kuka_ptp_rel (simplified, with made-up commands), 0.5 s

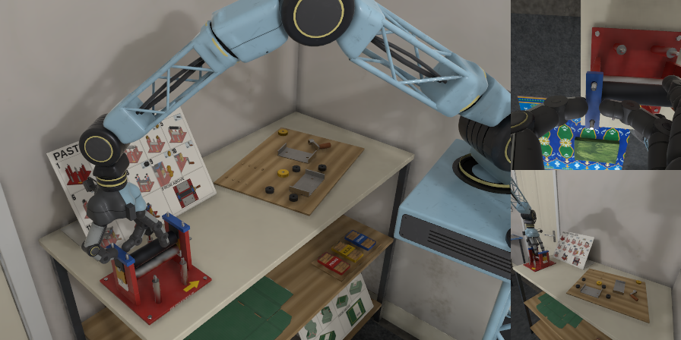R joints -49 52 -13 79 16 48 126, 666 534 992, 1 5 -100, -10 -99 -5, 13, tips 0 -22 158, 30 95 176, 0 14 160, -30 95 176. Torso joints 613. Camera -66 1014 1707, 51 -68 -52, -80 -60 -1

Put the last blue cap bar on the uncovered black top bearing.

PTP_REL {A1 -0.17, A2 -1.12, A3 -0.27, A4 0.05, A5 -0.18, A6 1.04, A7 0.15}
GRIP(30.6)
SET_thumb({thumb_x 0.0, thumb_y -7.4, thumb_z -0.2})
SET_index({index_x 0.0, index_y 17.2, index_z -8.9})
SET_middle({middle_x 0.0, middle_y 8.8, middle_z -0.2})
SET_ring({ring_x 0.0, ring_y 19.6, ring_z -10.4})
